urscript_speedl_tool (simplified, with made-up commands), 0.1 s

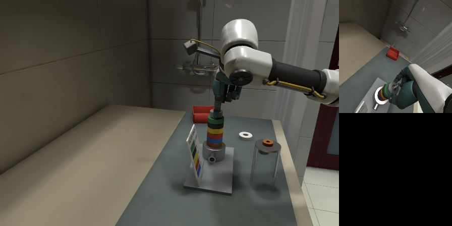R 129 244 642, -11 99 3, 22 0 98, 17, tips 15 24 124, 15 68 125, 6 43 74, -10 40 66, -21 39 59. Base. Camera 410, 0 37 93, 100 1 0

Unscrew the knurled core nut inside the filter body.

speedl(in_tool([0.000, 0.003, -0.001, 0.25, -0.01, -1.96]), a=5)
rq_move(251)
set_thumb([0.002, 0.020, -0.001])
set_index([0.005, -0.020, -0.005])
set_middle([0.000, 0.000, 0.000])
set_ring([0.000, 0.000, 0.000])
set_little([0.000, 0.000, 0.000])
set_base([0.000, 0.000, 0.00])
